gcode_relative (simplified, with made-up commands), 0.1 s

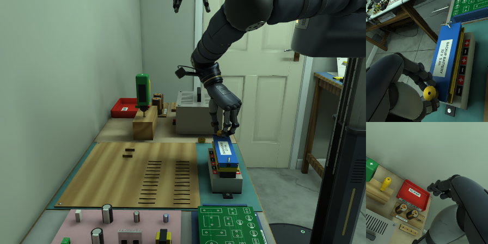R 485 -155 437, 0 0 -100, 100 0 0, 96, tips 15 -12 123, 21 106 124, 4 106 125, -13 107 122, -28 104 102. L 380 215 101, -1 0 -100, 67 -74 0, 19, tips 17 -29 125, 25 -62 126, 6 -64 126, -10 -43 56, -22 -41 51. Base. Camera 443 1026 430, 6 -93 -35, -100 -6 1

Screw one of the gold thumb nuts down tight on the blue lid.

T2 G91 G1 X-0.1 Y0.1 Z-0.6 A-0.1 B-0.1 C9.7 S23.6
T2 M100 (thumb) -0.1 1.9 0.2
T2 M100 (index) 0.2 -1.7 0.2
T2 M100 (middle) 0.1 -1.6 0.3
